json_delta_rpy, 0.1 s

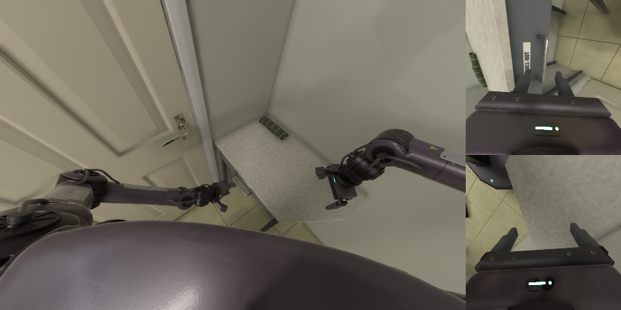R 379 -311 952, 0 0 -100, 100 9 0, 110. L 405 66 756, 49 -49 -72, -51 51 -70, 49. Base. Head 9 57. Camera 124 10 1530, 53 8 -84, 15 -99 0

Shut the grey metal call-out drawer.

{"right": {"position": {"x": -0.1, "y": 0.3, "z": 0.1}}, "left": {"position": {"x": -9.5, "y": 6.3, "z": 15.6}, "rotation": {"roll": 0.6, "pitch": 0.9, "yaw": 0.0}, "grip": 0.81}}
